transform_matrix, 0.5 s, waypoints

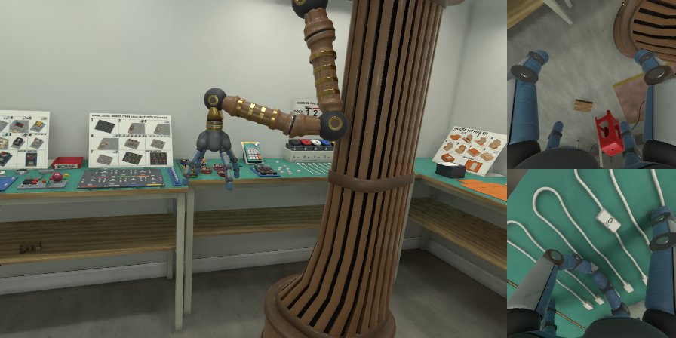R 330 -832 788, 0 0 -100, 97 -23 0, 9, tips 0 -14 163, 133 0 168, 0 15 163, -134 0 166. L 199 537 916, 0 0 -100, 0 -100 0, 195, tips 0 110 179, 110 0 179, 0 -110 179, -110 0 179. Base. Camera -855 1211 1276, 75 -62 -25, -62 -78 7
right matrix: 0.227 0.974 -0.001 0.330 0.974 -0.227 0.000 -0.832 0.000 -0.001 -1.000 0.788; gripper: 0.009; thumb: 0.000 -0.014 0.163; index: 0.133 0.000 0.168; middle: 0.000 0.015 0.163; ring: -0.134 0.000 0.166
left matrix: 1.000 0.000 -0.002 0.199 0.000 -1.000 0.002 0.537 -0.002 -0.002 -1.000 0.916; gripper: 0.195; thumb: 0.000 0.110 0.179; index: 0.110 0.000 0.179; middle: 0.000 -0.110 0.179; ring: -0.110 0.000 0.179
base: 0.000 0.000 0.000

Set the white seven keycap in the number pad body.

right matrix: 0.227 0.974 -0.001 0.330 0.974 -0.227 0.001 -0.832 0.000 -0.001 -1.000 0.796; gripper: 0.000; thumb: 0.000 -0.010 0.161; index: 0.129 0.000 0.171; middle: 0.000 0.009 0.160; ring: -0.126 0.000 0.172
left matrix: 1.000 0.000 -0.002 0.199 0.000 -1.000 0.002 0.536 -0.002 -0.002 -1.000 0.916
